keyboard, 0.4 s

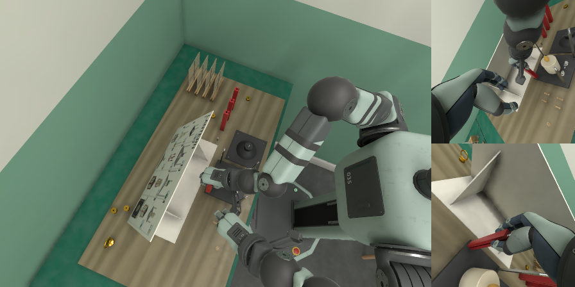R 42 730 154, -1 100 3, -93 -1 37, 13, tips 14 25 105, 20 51 106, 5 50 106, -8 36 47. L 87 590 14, -1 100 0, 68 0 -73, 39, tips 13 -14 104, 20 -66 105, 6 -66 105, -8 -34 55. Base. Camera 880, 8 92 38, 100 -8 0

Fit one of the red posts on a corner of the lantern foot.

R> f1 x1 thumb -1 -14 4 index 1 7 2 middle 0 8 3
